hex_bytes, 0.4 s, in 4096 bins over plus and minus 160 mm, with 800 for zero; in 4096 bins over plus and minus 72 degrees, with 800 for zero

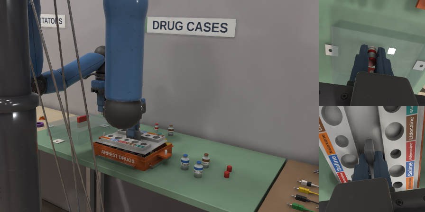R -76 362 1072, 5 100 2, -53 4 -84, 12. L -221 328 1268, 0 100 0, -52 0 -85, 15. Base. Camera 449, 1 23 97, 100 -5 0

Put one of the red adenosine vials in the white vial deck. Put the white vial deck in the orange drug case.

7E481D864800800800FFF800800800800800800E79800800800
